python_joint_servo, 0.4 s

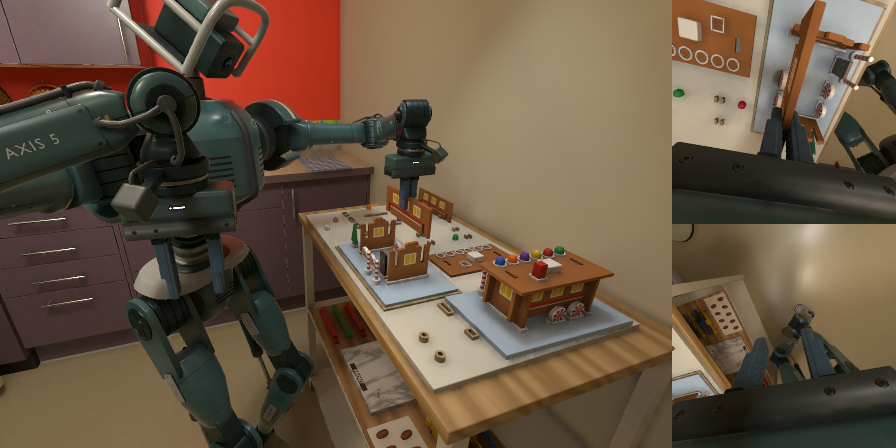R joints 102 77 -79 131 108 -106 -74, 310 -301 222, 0 0 -100, -76 -65 0, 40. L joints 84 53 -71 110 -89 105 12, 428 234 177, 0 1 -100, -70 -71 -1, 7. Torso joints 425. Base. Camera 620 -542 446, -41 83 -38, 90 44 0
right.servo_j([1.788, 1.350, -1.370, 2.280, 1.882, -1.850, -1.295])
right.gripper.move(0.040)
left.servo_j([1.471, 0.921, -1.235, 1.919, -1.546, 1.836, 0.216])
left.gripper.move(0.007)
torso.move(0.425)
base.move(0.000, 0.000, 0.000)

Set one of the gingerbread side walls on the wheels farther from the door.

right.servo_j([1.787, 1.352, -1.370, 2.279, 1.882, -1.849, -1.298])
left.servo_j([1.449, 0.886, -1.248, 1.916, -1.570, 1.807, 0.243])
left.gripper.move(0.004)
